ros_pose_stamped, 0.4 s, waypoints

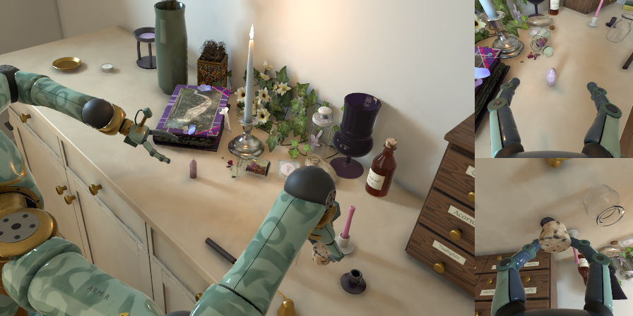R 432 -412 937, 37 -4 -93, 10 100 0, 28, tips 0 -19 96, 0 20 96. L 449 29 881, 61 -66 -45, -73 -68 0, 76, tips 0 44 96, 0 -44 97. Camera -20 -656 1486, 56 56 -61, 73 -68 5
right_pose: {position: {x: 0.4319, y: -0.4125, z: 0.9369}, orientation: {x: 0.049, y: 0.980, z: -0.008, w: 0.191}}
right_gripper: {position: 0.0282}
right_thumb: {thumb_x: 0.0000, thumb_y: -0.0189, thumb_z: 0.0956}
right_index: {index_x: 0.0000, index_y: 0.0202, index_z: 0.0964}
left_pose: {position: {x: 0.4492, y: 0.0287, z: 0.8808}, orientation: {x: 0.779, y: -0.340, z: 0.482, w: 0.212}}
left_gripper: {position: 0.0764}
left_thumb: {thumb_x: 0.0000, thumb_y: 0.0437, thumb_z: 0.0961}
left_index: {index_x: 0.0000, index_y: -0.0436, index_z: 0.0972}

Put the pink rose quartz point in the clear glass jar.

right_pose: {position: {x: 0.4320, y: -0.4124, z: 0.9370}, orientation: {x: 0.049, y: 0.980, z: -0.008, w: 0.191}}
right_gripper: {position: 0.0137}
right_thumb: {thumb_x: 0.0000, thumb_y: 0.0123, thumb_z: 0.0768}
right_index: {index_x: 0.0000, index_y: -0.0215, index_z: 0.0651}
left_pose: {position: {x: 0.4493, y: 0.0321, z: 0.8643}, orientation: {x: 0.783, y: -0.335, z: 0.482, w: 0.206}}
left_gripper: {position: 0.0766}
left_thumb: {thumb_x: 0.0000, thumb_y: 0.0442, thumb_z: 0.0963}
left_index: {index_x: 0.0000, index_y: -0.0439, index_z: 0.0971}
